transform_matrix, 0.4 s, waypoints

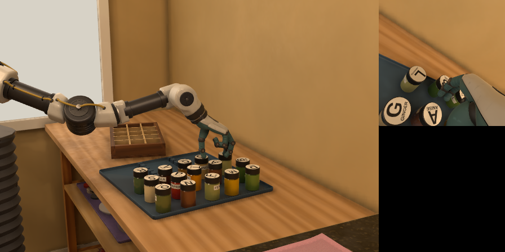R 461 -761 107, 0 0 -100, 80 -60 0, 57, tips 15 11 124, 24 83 125, 6 83 125, -10 40 66, -21 39 60. Base. Camera -860 -1678 637, 76 59 -26, 61 -79 -1
matrix: 0.602 0.798 0.003 0.461 0.798 -0.602 -0.004 -0.761 -0.002 0.005 -1.000 0.107; gripper: 0.057; thumb: 0.015 0.011 0.124; index: 0.024 0.083 0.125; middle: 0.006 0.083 0.125; ring: -0.010 0.040 0.066; little: -0.021 0.039 0.060
base: 0.000 0.000 0.000

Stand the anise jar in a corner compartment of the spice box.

matrix: 0.602 0.798 0.002 0.462 0.798 -0.602 -0.003 -0.760 -0.002 0.003 -1.000 0.076; gripper: 0.037; thumb: 0.015 0.021 0.124; index: 0.024 0.072 0.125; middle: 0.006 0.072 0.125; ring: -0.011 0.040 0.066; little: -0.021 0.038 0.060
